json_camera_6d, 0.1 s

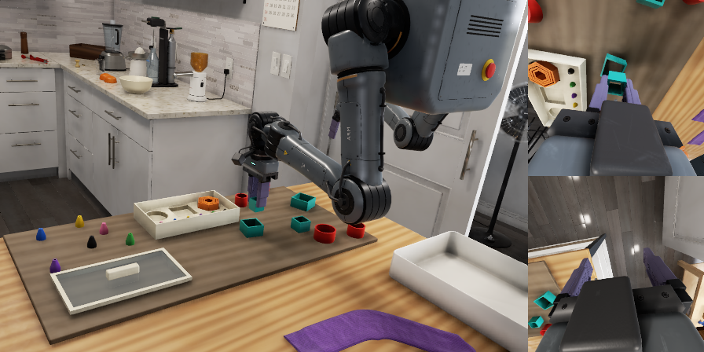R 300 -166 1805, -19 84 50, 79 -17 59, 94. L -19 65 1271, -10 93 34, 59 33 -74, 29. Base. Camera 608, 11 -93 -34
{"right": {"position": [0.300, -0.166, 1.805], "rotation": [-0.581, -0.513, 0.632, 0.791, -0.171, 0.587], "gripper": 0.094}, "left": {"position": [-0.019, 0.065, 1.271], "rotation": [0.801, -0.124, 0.586, 0.590, 0.333, -0.736], "gripper": 0.029}, "base": [0.000, 0.000, 0.000]}

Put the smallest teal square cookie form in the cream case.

{"right": {"position": [0.300, -0.166, 1.806], "rotation": [-0.581, -0.512, 0.633, 0.791, -0.170, 0.588], "gripper": 0.094}, "left": {"position": [-0.070, 0.054, 1.284], "rotation": [0.795, -0.119, 0.595, 0.597, 0.332, -0.730], "gripper": 0.024}, "base": [0.000, 0.000, 0.000]}
